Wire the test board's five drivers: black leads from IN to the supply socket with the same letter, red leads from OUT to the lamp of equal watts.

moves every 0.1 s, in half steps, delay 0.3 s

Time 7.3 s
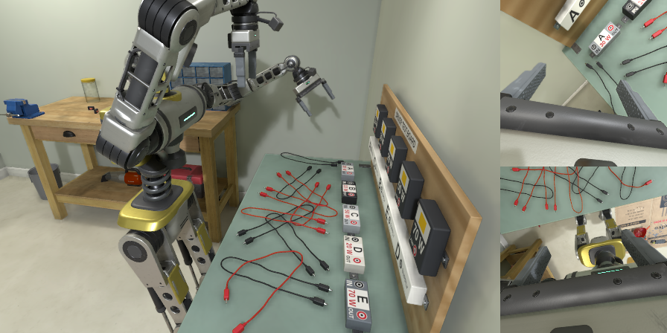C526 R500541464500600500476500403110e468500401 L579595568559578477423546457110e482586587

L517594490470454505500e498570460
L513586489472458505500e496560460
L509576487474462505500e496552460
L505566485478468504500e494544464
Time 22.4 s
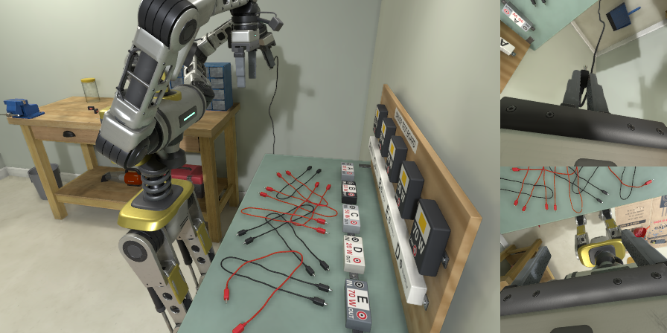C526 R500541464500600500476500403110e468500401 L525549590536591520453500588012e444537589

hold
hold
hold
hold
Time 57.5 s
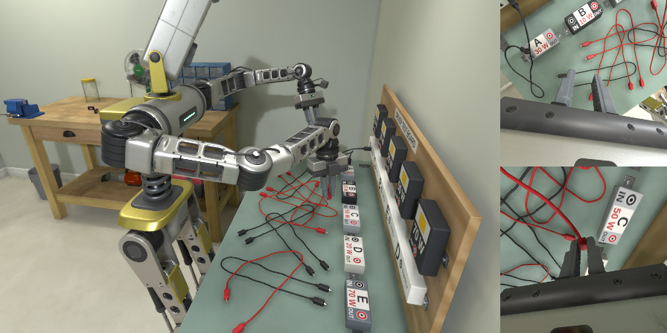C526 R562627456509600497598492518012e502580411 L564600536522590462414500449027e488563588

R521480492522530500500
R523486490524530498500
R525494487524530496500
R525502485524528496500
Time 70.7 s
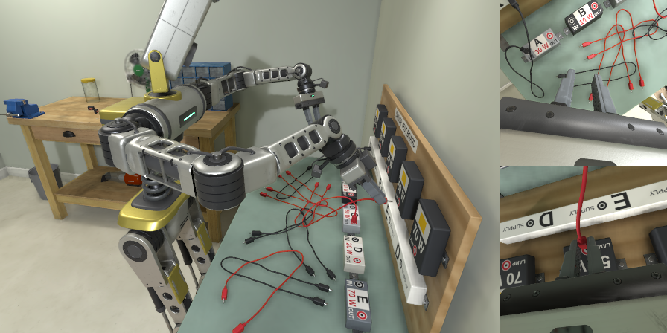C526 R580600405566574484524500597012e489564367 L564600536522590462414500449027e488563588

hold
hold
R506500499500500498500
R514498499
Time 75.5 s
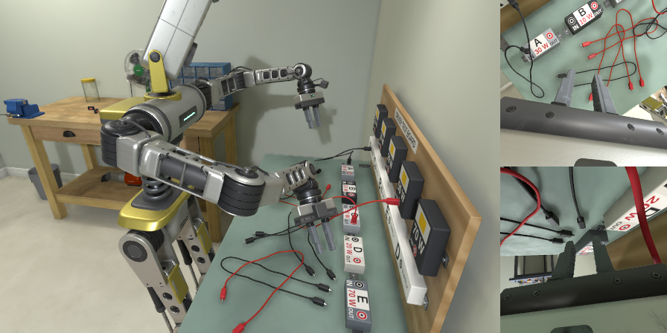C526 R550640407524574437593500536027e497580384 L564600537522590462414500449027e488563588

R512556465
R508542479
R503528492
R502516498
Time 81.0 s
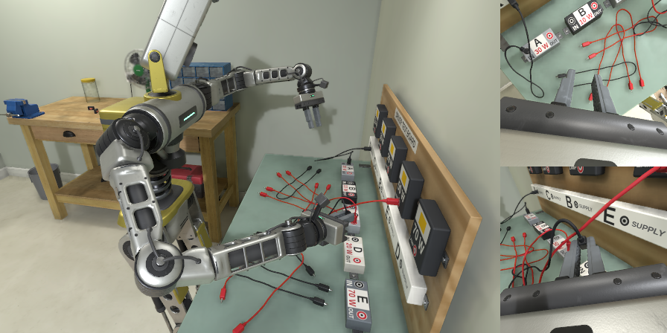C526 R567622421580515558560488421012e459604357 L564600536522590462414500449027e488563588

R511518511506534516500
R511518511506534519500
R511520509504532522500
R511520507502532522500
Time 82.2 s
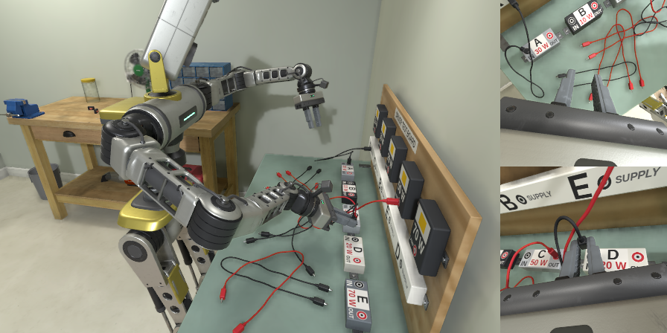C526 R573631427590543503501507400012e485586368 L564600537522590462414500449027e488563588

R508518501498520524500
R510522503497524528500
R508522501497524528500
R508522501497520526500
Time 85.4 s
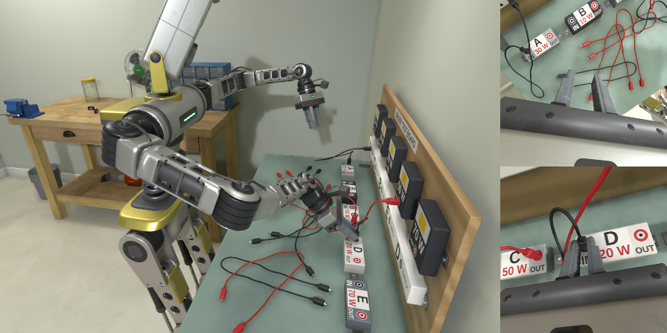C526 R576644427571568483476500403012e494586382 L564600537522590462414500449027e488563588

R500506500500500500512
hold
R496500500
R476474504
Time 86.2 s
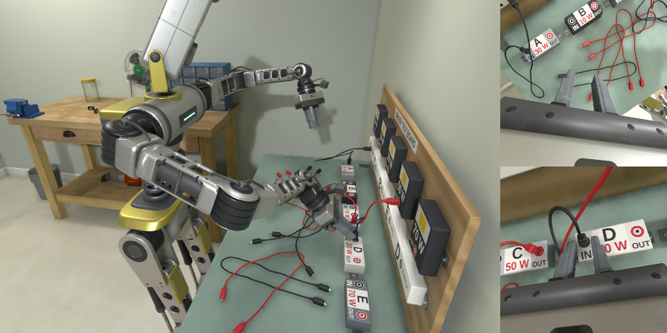C526 R572641427571569483477500403024e493585380 L564600536522590462414500449027e488563588

R478482500498470520500
R482484502496470521500
R482482502496470521500
R482482500494470521500
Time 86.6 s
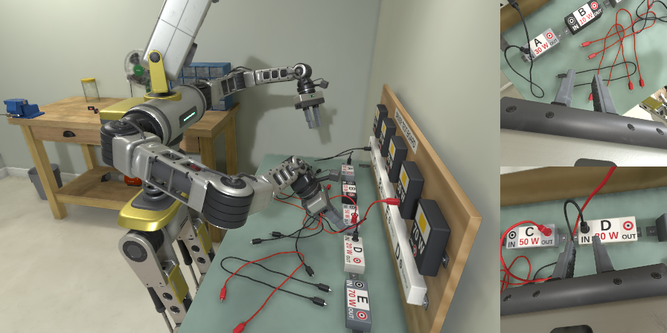C526 R564633428565575493492498400027e491578373 L564600536522590462414500449027e488563588

R480482498492468521500
R480484498492468521500
R482484498492470521500
R481484496490470519500
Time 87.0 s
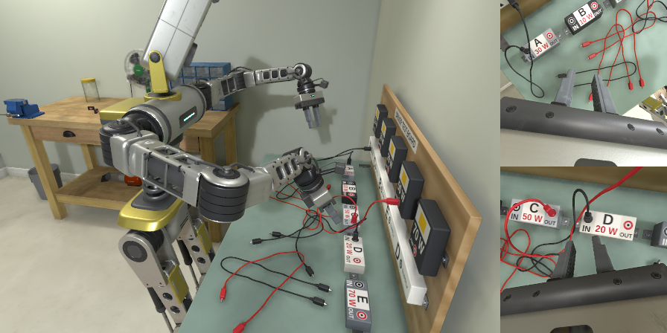C526 R560629429553585504516495401027e490572369 L564600536522590462414500449027e488563588

R481484494488470519500
R483484492488470517500
R483484490488468517500
R480486486486468518500
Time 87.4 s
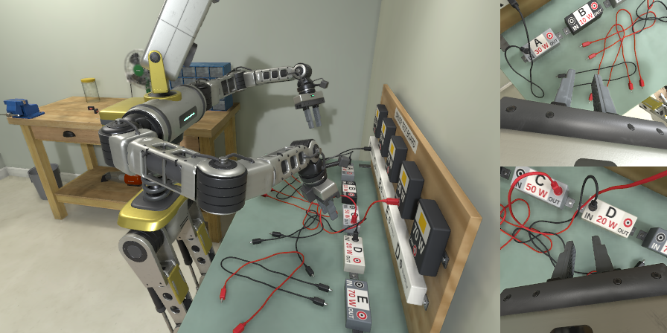C526 R555625428536593508542492410027e490566368 L564600536522590462414500449027e488563588

R482488484486470518500
R482492484484470516500e507478511
R482492484484470516500
R480496484483470514500
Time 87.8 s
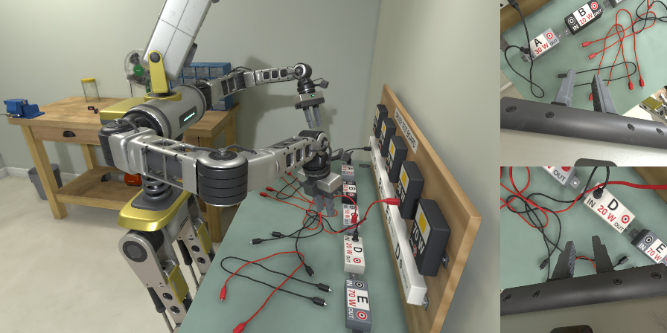C526 R551622425521598506564491423027e490563369 L564600536522590462414500449027e488563588

R480500482483470514500
R480504482481470514500
R480506482481470512500
R482510484481470510500
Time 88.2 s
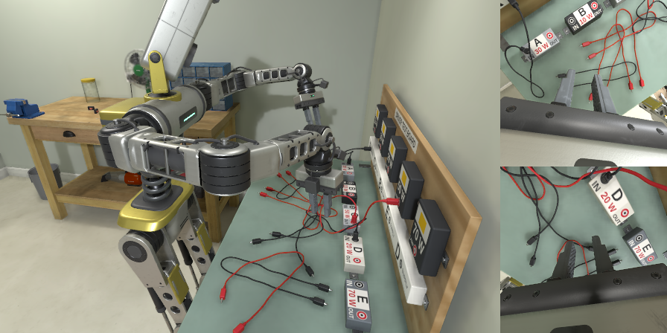C526 R548621422511599498579490439027e491559371 L564600537522590462414500449027e488563588

R482512484479472510500
R482514484479472510500
R484516486479470510500
R487518487479470508500
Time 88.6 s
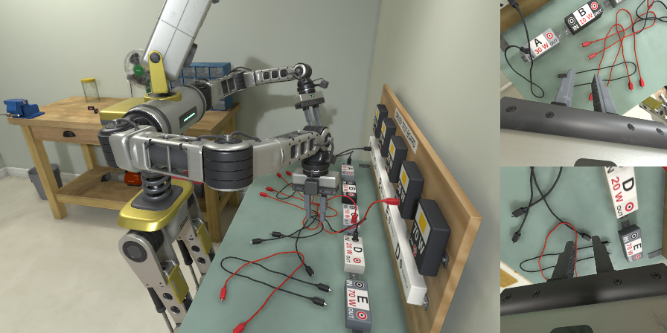C526 R543623418504599485591490460027e493559373 L564600536522590462414500449027e488563588

R487518487479470506500
R489518487479470506500
R489520489478472504500e510494519
R491522491478472504500
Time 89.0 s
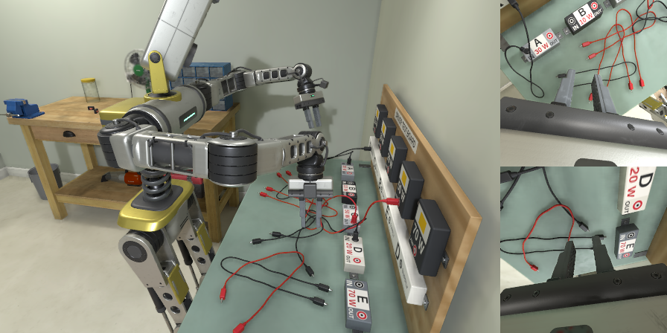C526 R540626415502595470598492483027e494558376 L564600536522590462414500449027e488563588

R493522491476470502500
R493524491476470500500
R495524492478470500500
R495524494478470500500
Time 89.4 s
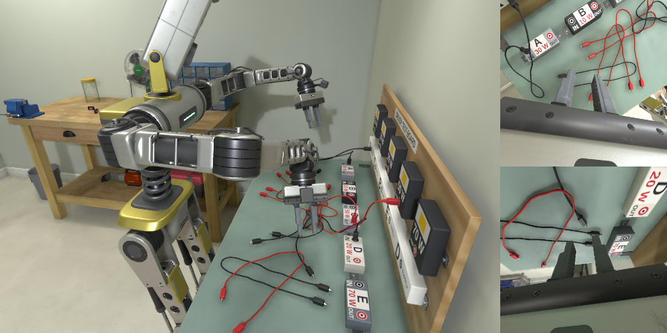C526 R538631412507589455600495507027e496558379 L564600536522590462414500449027e488563588

R498524496478472498500
R500526496481476496500
R500526496486478497500
R500516498492488499500
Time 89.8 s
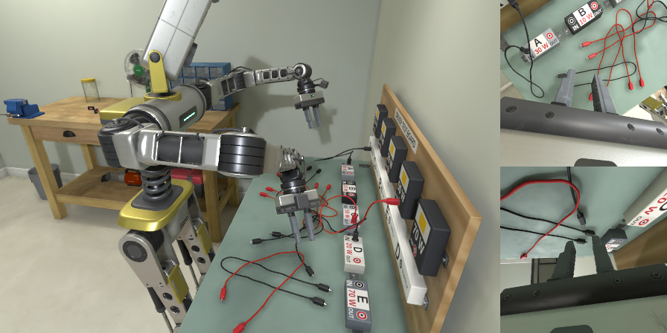C526 R537636411519580443595498530027e498559383 L564600536522590462414500449027e488563588

R500506500
R500500500500500500500
hold
R502504496
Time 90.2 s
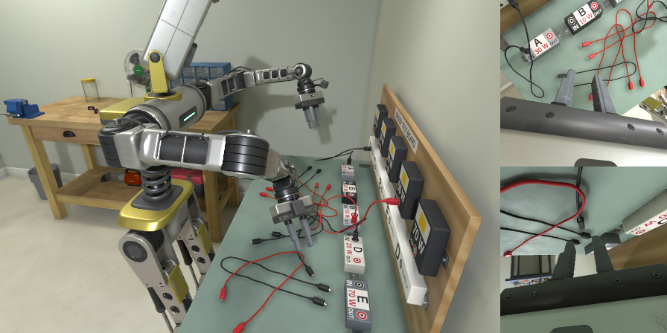C526 R537640410528574439591500542027e500561386 L564600536522590462414500449027e488563588

R510528477500508500500
R516550460500514500500
R515552466
R508544481
R501530492
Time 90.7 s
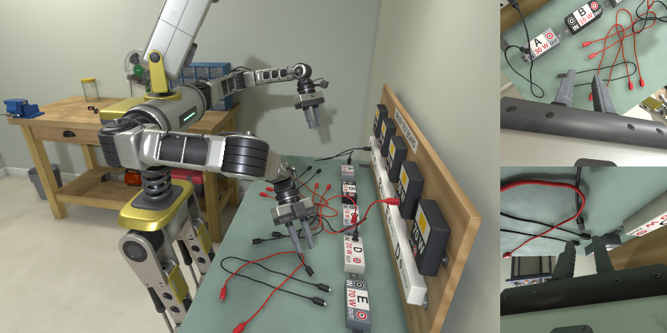C526 R538643408526574438592500540027e499563386 L564600537522590462414500449027e488563588

R502516498
R502506500e503498506
R500502500
hold
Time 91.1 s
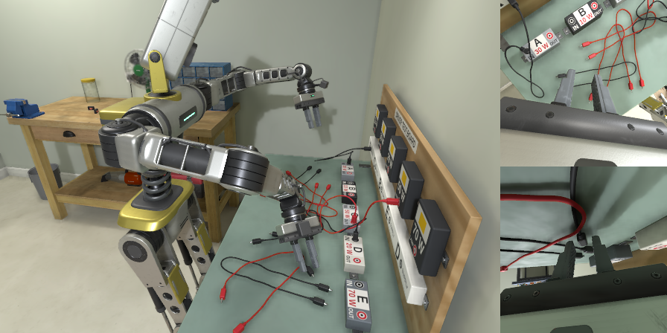C526 R540652403524574437593500536027e499569385 L564600536522590462414500449027e488563588

hold
R500500500500502500473
hold
R500500500500500500500
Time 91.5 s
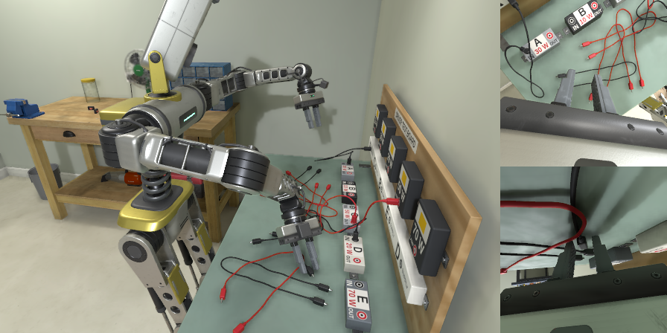C526 R540653403524574438593500536027e499569386 L564600537522590462414500449027e488563588

hold
R500500500
hold
hold
R502468500500492500500
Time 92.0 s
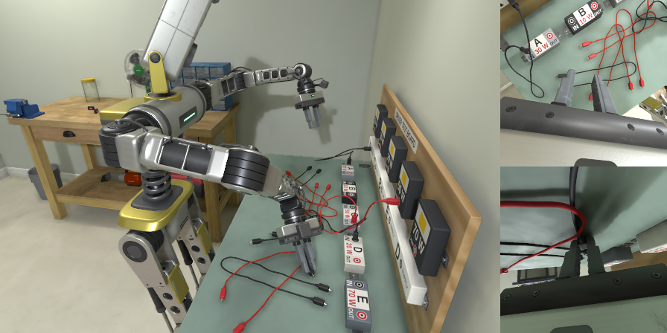C526 R540653403524574437593500536012e499569386 L564600536522590462414500449027e488563588

R502434498500482500500
R505414493500472500500
R511408489500466500500
R516406484500464500500e465422453
R520408478498462500500e457426450
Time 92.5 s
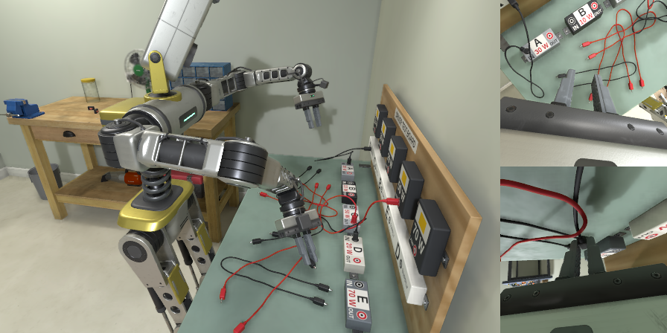C526 R540644402530574440590500544012e498564383 L564600536522590462414500449027e488563588

R527414469498462500500e448438447
R534422462500462498500e442450446
R545444451500464498500e442474442
R554470442500462500500e445514437
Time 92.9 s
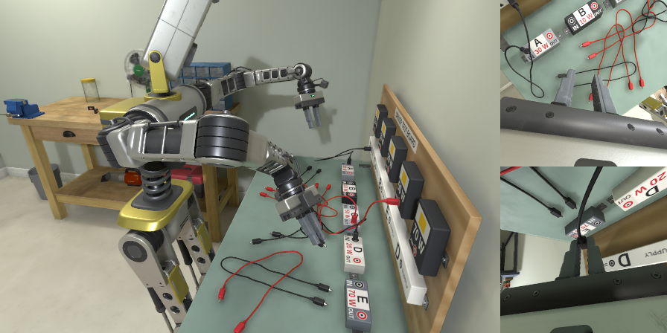C526 R545621397547574452571500570012e488545370 L564600537522590462414500449027e488563588

R562504441500462500500
R567532447500462498500
R570536459500464498500
R567528469500468500500e503536494
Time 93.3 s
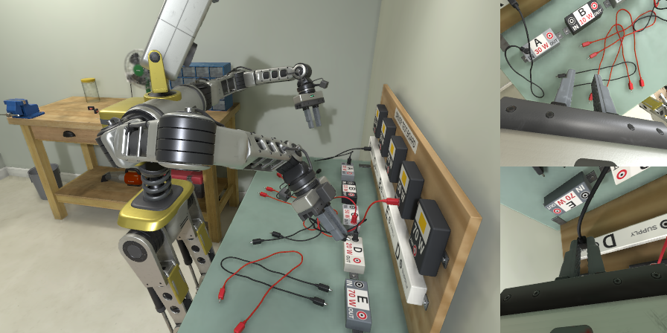C526 R554613387558574465552500586012e478543360 L564600537522590462414500449027e488563588

R558518480500476500500e510532501
R545514487500484498500
R526506497
R508502501
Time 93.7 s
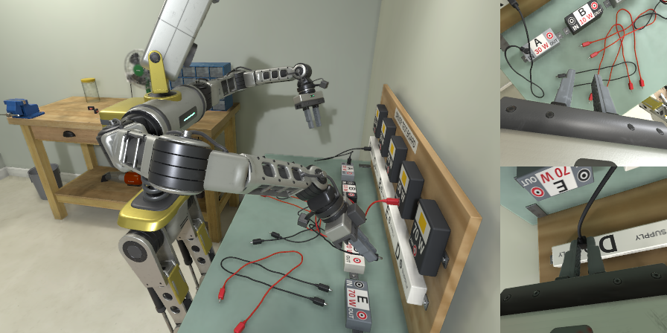C526 R570620378565574482527500596012e476552356 L564600536522590462414500449027e488563588

hold
hold
R500502500
hold
R506502497
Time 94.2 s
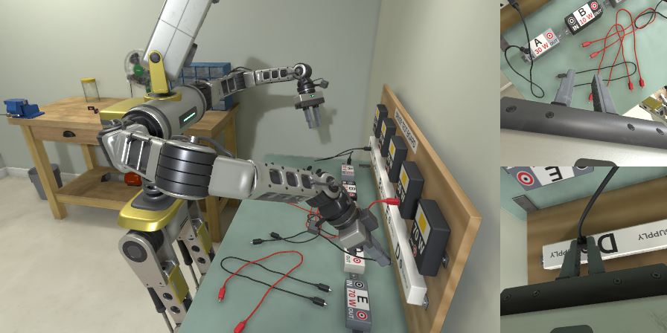C526 R574621377566573484524500597012e478553357 L564600536522590462414500449027e488563588

R512504497
R514502497
R512500497
R510500497
R510500497
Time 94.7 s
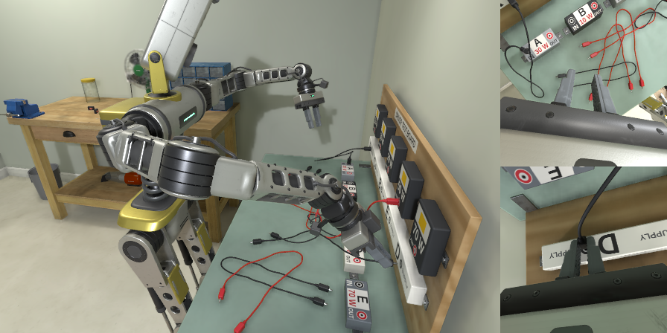C526 R575622377566573484524500597012e479553357 L564600536522590462414500449027e488563588

R516500496
R525500493498500498500
R533500491
R531502493
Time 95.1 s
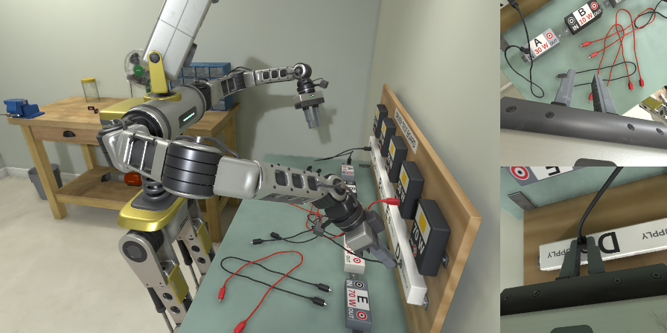C526 R577622377566573484524500597012e480554358 L564600536523590462414500449027e488563588

R527502493
R525502493
R512502497
R498502500
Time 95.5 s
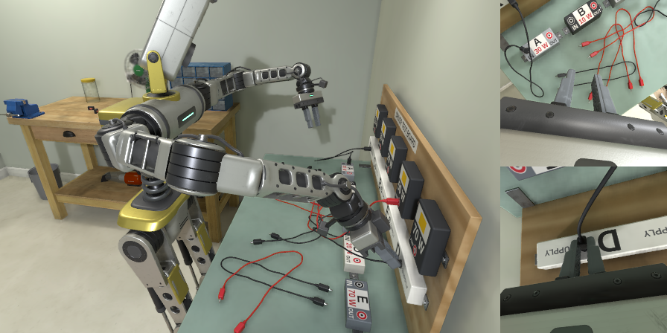C526 R579621376565574484524501597012e482554360 L563599537523590462414501449027e488563588

R496502500
hold
R498502502
hold
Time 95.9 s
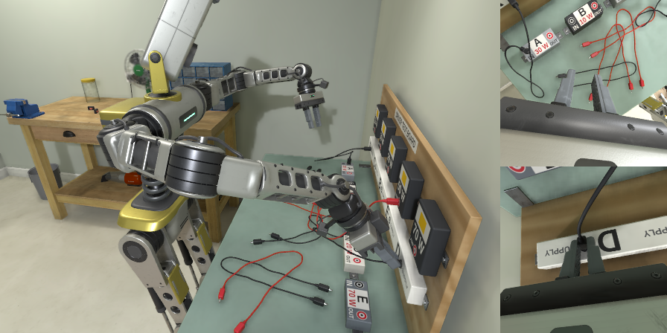C526 R579621376567573483524501597012e481554359 L565600536522590462414500449027e488563588

R498502502502500502504
R502502500
R506502499500500500512
hold
R498496500
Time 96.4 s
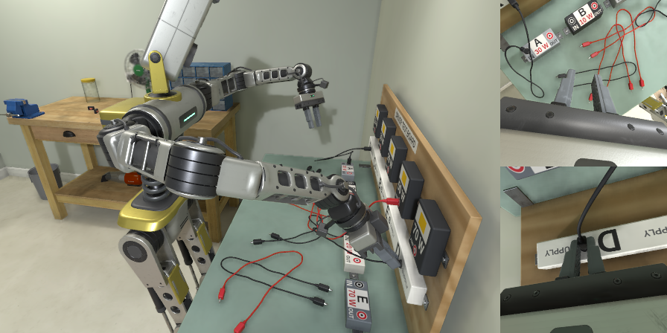C526 R579621376567573484524500597012e481554359 L564600536522590462414500449027e488563588

R475478507
R451462513
R434454519500504502500
R422458526500508502503e457466474
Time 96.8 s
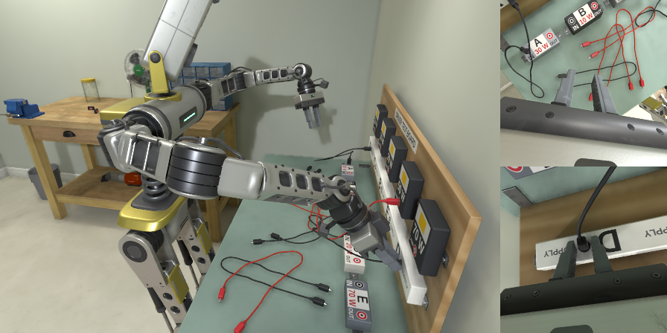C526 R579621376567573483524500597024e481554359 L564600536522590462414500449027e488563588

R417480533500508502500e464476480
R413508537500510502500
R417536535500510502500
R425556532500510502500
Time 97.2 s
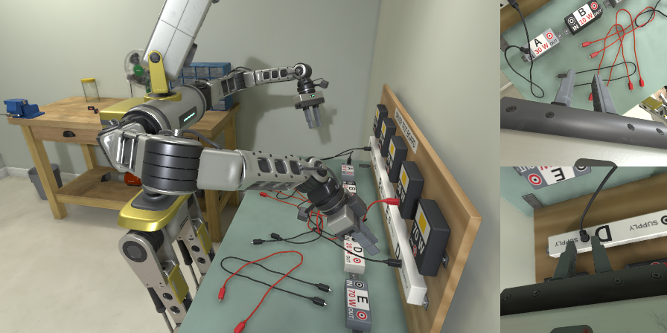C526 R563612381566573481527500596027e471547352 L564600536522590462414500449027e488563588

R437572529500510502500
R450578525500510502500
R466574518502508502500
R479566508502506502500
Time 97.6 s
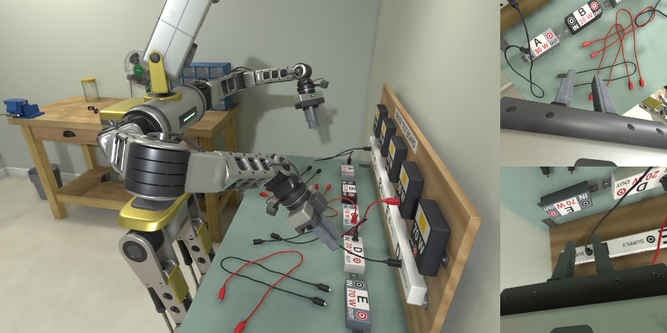C526 R548619388564573477533500594027e469550351 L564600536522590462414500449027e488563588

R490556503500504500500
R498542502500504500500
R500522502e511504507
R500506500e504498504
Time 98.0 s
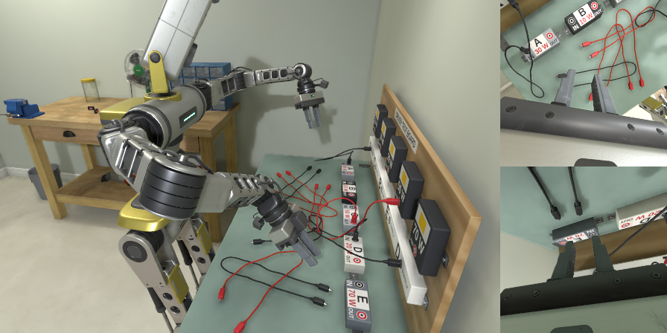C526 R539636392562574474540500592027e474561353 L564600536522590462414500449027e488563588

hold
hold
R521526490500502500500
R538552482e516538514
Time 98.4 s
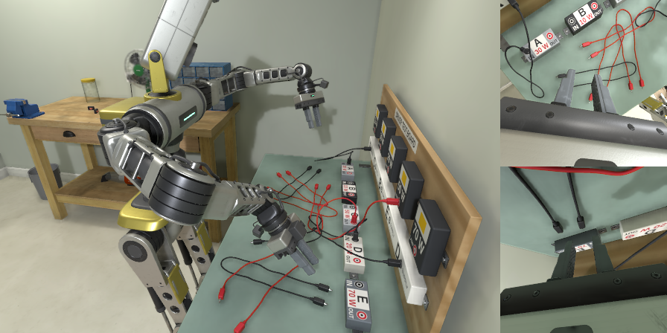C526 R539640392561574473541500591027e475562354 L564600536522590462414500449027e488563588

R533556487e507548507
R517544492
R508528495500500500500
R504516498
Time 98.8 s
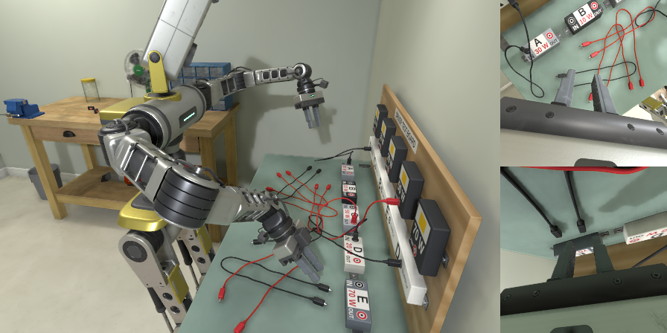C526 R545647390561574472542500591027e477568355 L564600536522590462414500449027e488563588

R500508500
hold
R500500500
R500500500500500500473
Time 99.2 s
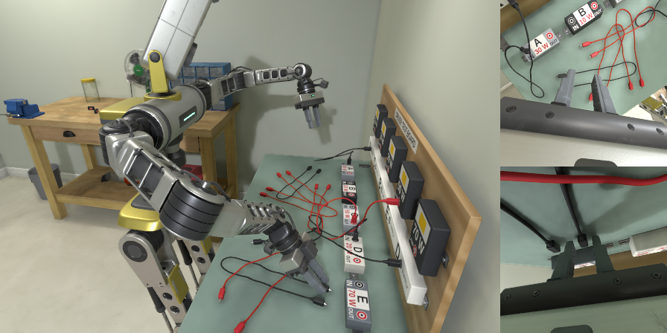C526 R546653389561574472542500591027e478571356 L564600536522590462414500449027e488563588

hold
hold
hold
hold
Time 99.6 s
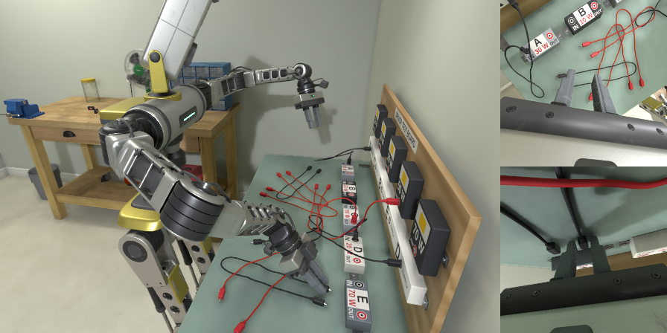C526 R546653389561574472542500591012e478571356 L564600536522590462414500449027e488563588

hold
R500482500505510506500
R500464500509518511500
R502462500511524513500
R500472500516528514500
R500476500518530516500
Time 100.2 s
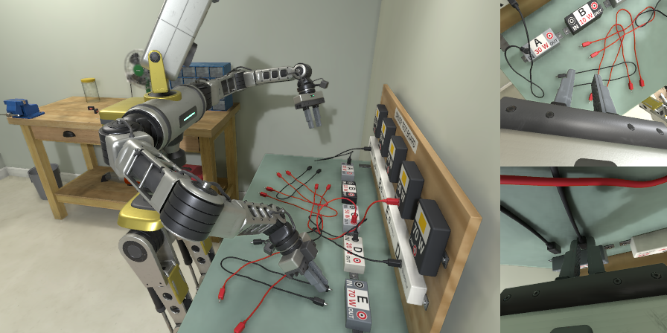C526 R546651389557577471546499589012e478569356 L564600536522590462414500449027e488563588

R502474500520528516500
R502474500520528514500
R502474500519530512500
R502474502519530510500
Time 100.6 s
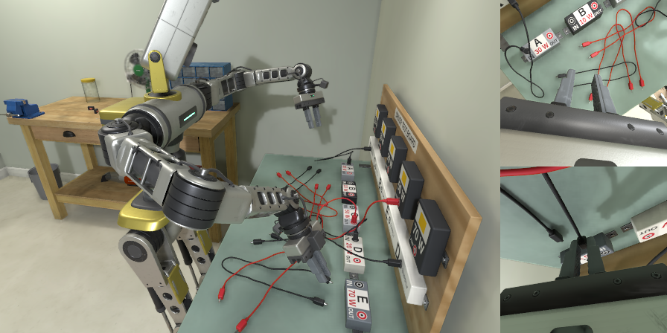C526 R546645389544585470562495578012e479566357 L564600536522590462414500449027e488563588

R504474502521528510500
R504474500523528510500
R504474500523528510500
R504474500523528508500
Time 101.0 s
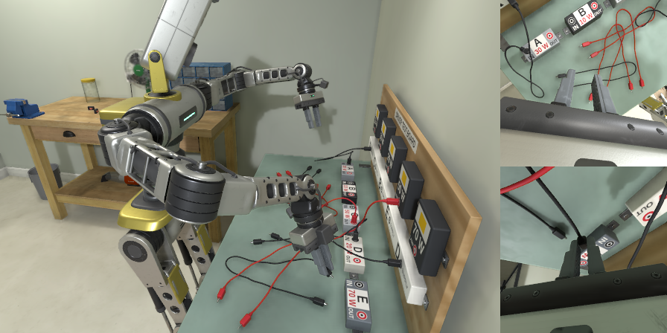C526 R547639389530592476578491562012e480564357 L564600536522590462414500449027e488563588

R506472499523530506500
R508472499523530506500
R508474499523528506500
R508474501522528504500e496494496
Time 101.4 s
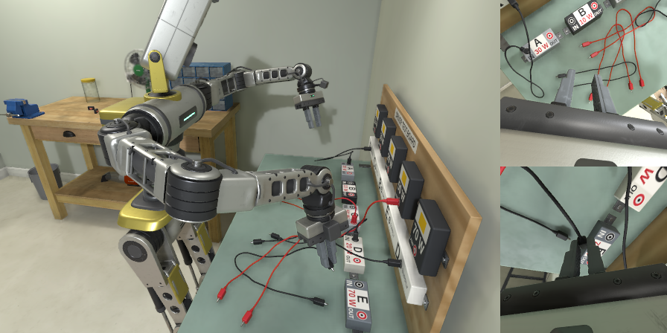C526 R548632389518598489591487539012e479563356 L564600536522590462414500449027e488563588

R510472501524528502500e493492495
R514472501524528502500
R516474498524528502500
R518474498524528500500
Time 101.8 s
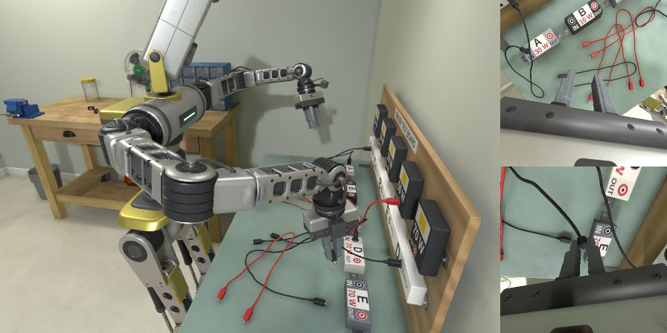C526 R549627389514599501597486518012e478562356 L564600536522590462414500449027e488563588

R520478498524530500500
R522486496524530498500
R525498493524528498500
R523510494524528498500
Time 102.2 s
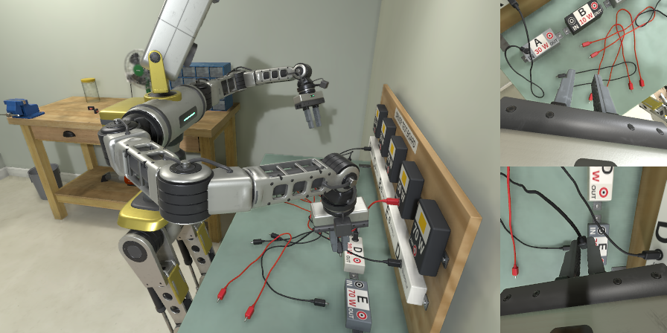C526 R553621389516597516599485494012e477562355 L564600536522590462414500449027e488563588

R519522494524528496500
R515528492523528494500
R513530493523530494500
R514528495521530494500
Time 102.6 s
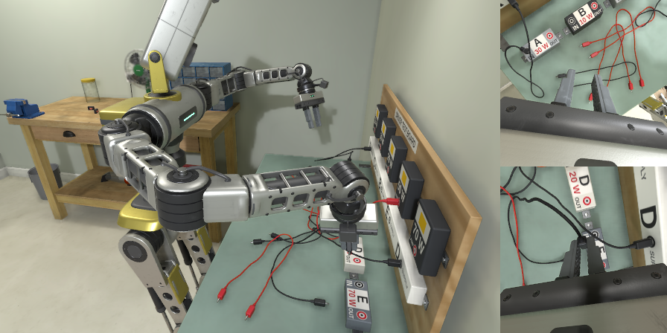C526 R558620388522593530595488470012e476565354 L564600536522590462414500449027e488563588

R512530497521528494500e481520490
R512530497523528492500e481520490
R512530495523528492500
R512530497521528490500
